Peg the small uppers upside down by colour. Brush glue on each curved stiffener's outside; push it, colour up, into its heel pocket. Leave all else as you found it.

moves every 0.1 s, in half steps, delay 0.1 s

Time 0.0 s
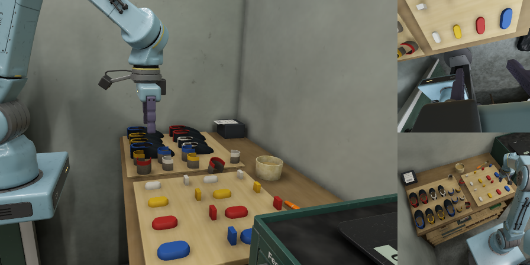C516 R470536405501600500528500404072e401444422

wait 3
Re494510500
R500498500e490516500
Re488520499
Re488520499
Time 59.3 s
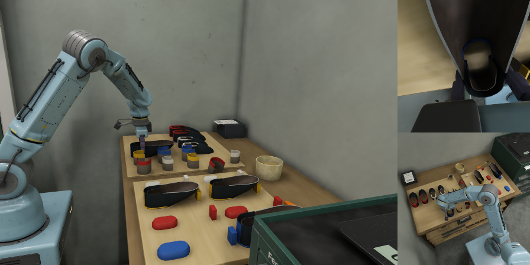C516 R443591515501600500526500403058e419496450

R502454490
R503432484
R511434468
R518446447
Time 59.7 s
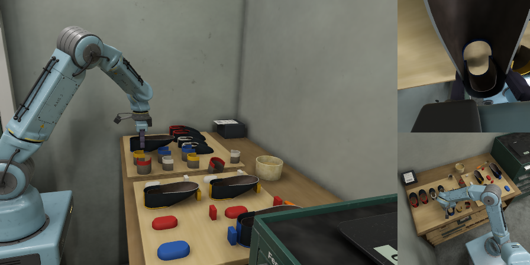C516 R444580512500600500526500403057e413491445

R525468421
R530486401
R533496388
R533498386500498502500e474484445
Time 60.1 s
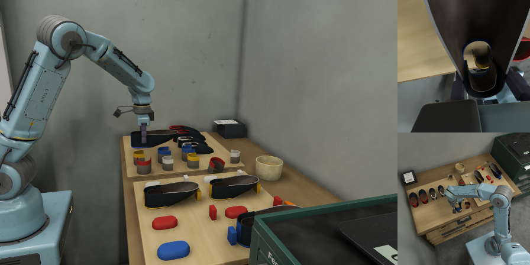C516 R449574496500600500526500403057e408487436

R535500384e476488449
R535500384e474490457
R533498386
R535498386
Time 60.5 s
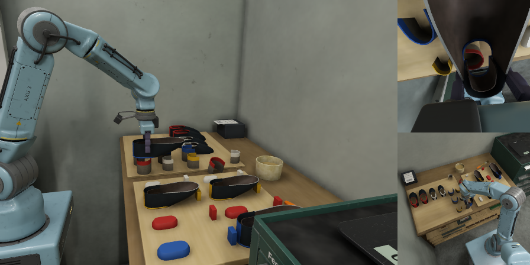C516 R457574468500600500527500404057e400483423

R535500384
R535500384
R535498386500498500500
R535498386
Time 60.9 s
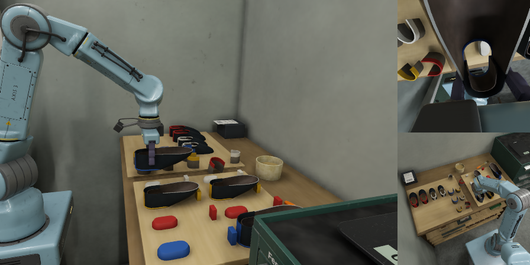C516 R465574443500600500527500404057e398483417

R535500384
R535500386e516510455
R535498384
R535500384
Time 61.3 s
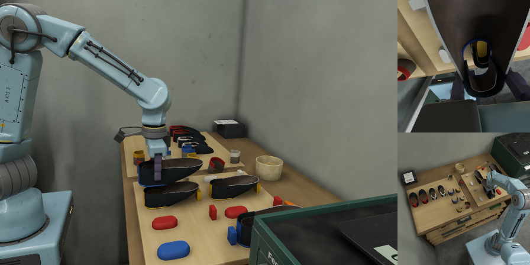C516 R473574417500600500528500404057e402485407

R535500388
R537500384500498500500
R535498384
R533500390
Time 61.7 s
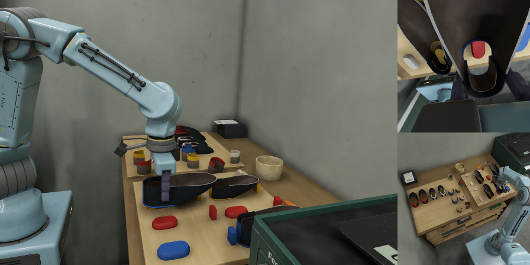C516 R480574395500600500529500404057e406488400

R530504403
R526508417
R520508443e518522463
R511508468
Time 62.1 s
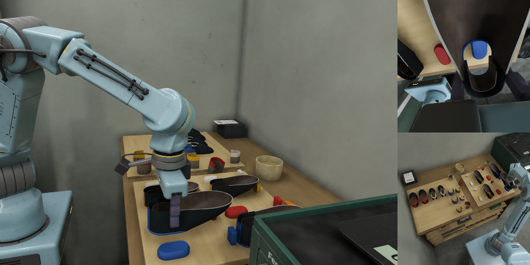C516 R486574373500600500529500404057e412494390

R503504486
hold
hold
hold
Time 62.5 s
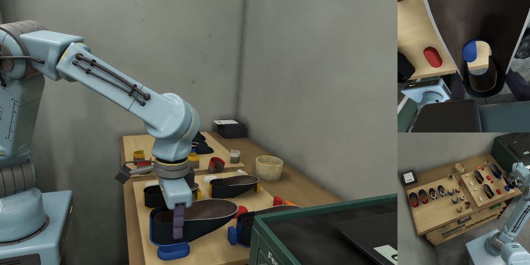C516 R488575368500600500529500404057e413496386

hold
R499504514
R499510526502498498500
R499518522
R500526506
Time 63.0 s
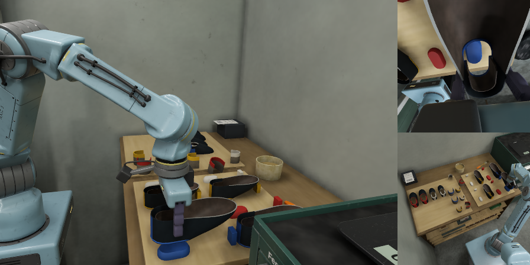C516 R487578372501600501530500405057e413495387

R500532500
R500536500
R500534500
R500530500
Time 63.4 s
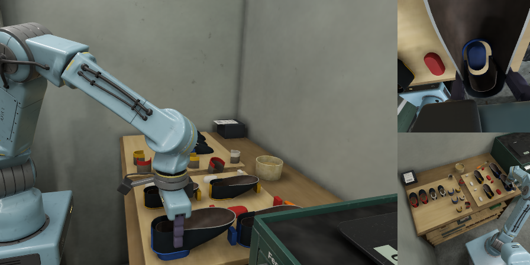C516 R488584372501600501530500404057e415497386

R500522500
R500514500
R500506500
hold
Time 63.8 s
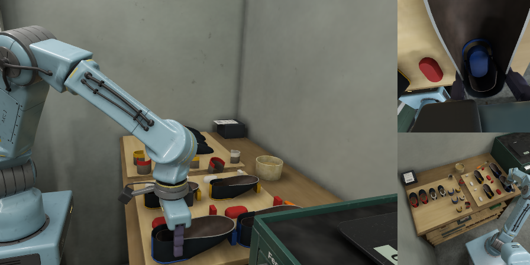C516 R488588372501600501530500404057e416498385

hold
R500500500500500500515
hold
hold
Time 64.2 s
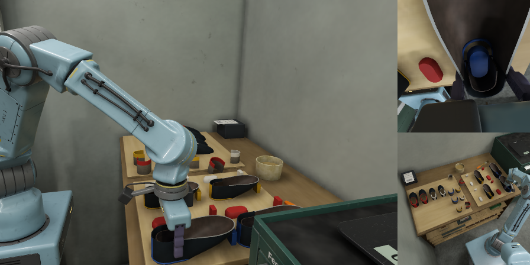C516 R488589372501600501530500404070e416498385

hold
hold
hold
R498478502
R496456506
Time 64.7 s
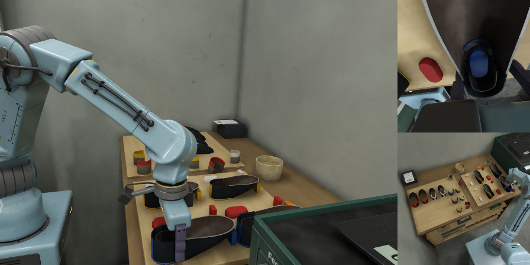C516 R488588372501600501530501404072e416498385

R498438506
R500436506500498500485
R501460520500490498500
R502490544500478494500
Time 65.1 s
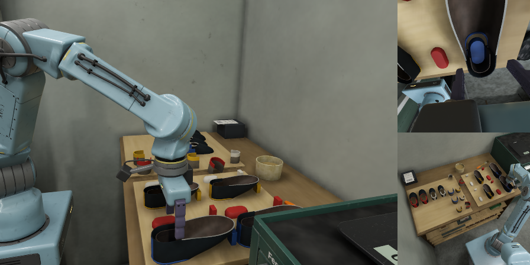C516 R487575374502600500531500405070e412494389

R503506578500460492500
R505506606499444488500e487486523
R505504624497430486500e487486525
R506504630495422486500
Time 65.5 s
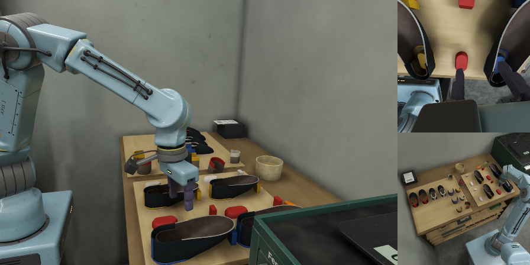C516 R488576393509600502561496421057e410491393

R506502636493416484500
R506502632491412484500
R506500634489410482500
R506500634487412483500
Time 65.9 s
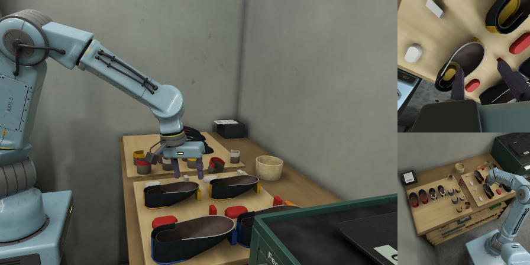C516 R490576426520598504597481483057e410489401

R506500632483414483500
R508502634481414481500
R506504634479414481500e538514534
R506506632477414481500
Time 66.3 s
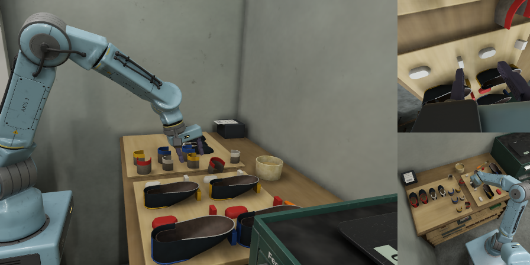C516 R491577455530595507583471548057e416491409

R508508634475416479500
R508510634475418479500
R506512632473418479500
R506514630471420477500
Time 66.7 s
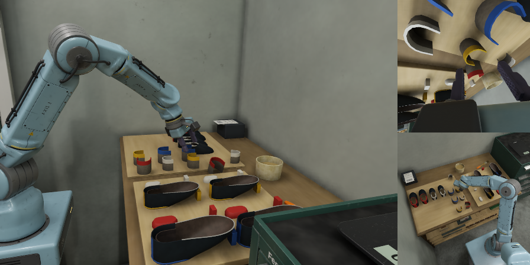C516 R492579485539591510531476592057e426496422

R506512628469422477500
R505510618471430479500
R504508588477448485500
R502506556486466491500e519522531
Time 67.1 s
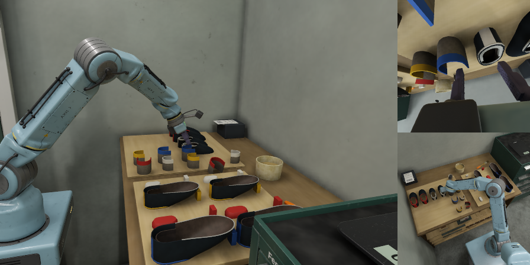C516 R493581508547588513483494598057e432501435

R503502526494482494500
R500500508
hold
hold
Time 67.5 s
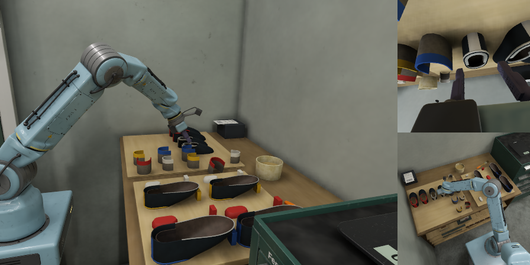C516 R493582513548586514471500596057e435504439

hold
R508528502
R514552503
R512556505
R504540506
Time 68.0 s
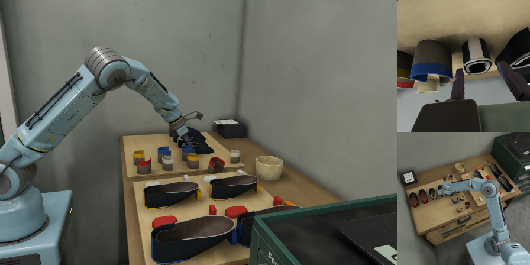C516 R495588513548587514472500596057e437507441

R502522506
R500508502
hold
R500500500500500500487
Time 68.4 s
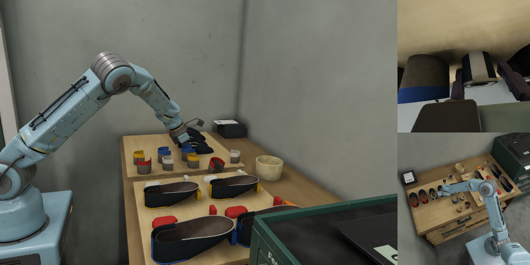C516 R495593515548587514472500596057e439510443

hold
hold
hold
hold
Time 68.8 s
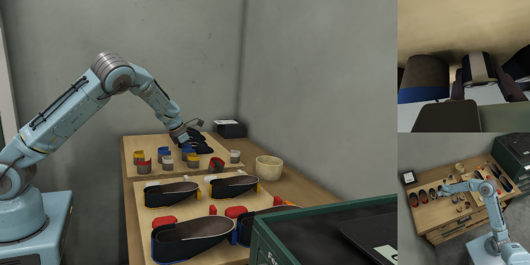C516 R495593515548587514472500596046e439510443

hold
R500482500
R500464500502504500500
R500448500508514502500
R502438504514526503500
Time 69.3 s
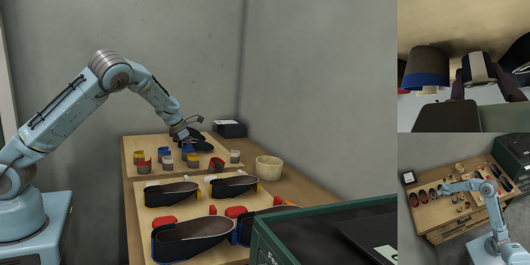C516 R495586515548586515476497597046e437507442

R504440506526544505500e484484495
R504450508536560506500e486486499
R506460508542570506500e484488505
R507464512544572506500
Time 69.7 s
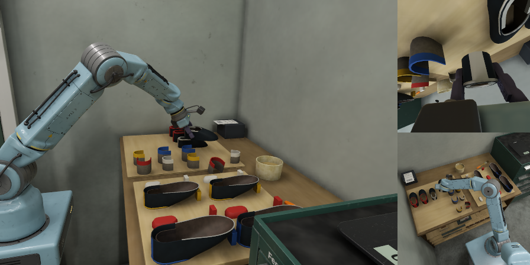C516 R496575516550585515518473594046e433504441

R509470514548572504500
R511474516550572502500
R511478520550568502500
R513480519550566500500
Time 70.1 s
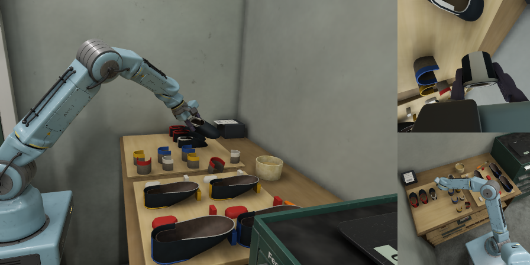C516 R499569519556581517561445556046e430502444

R515480519552562498500e477490527
R515480519554560498500e471488531
R517478519554556498500
R519476519554552498500
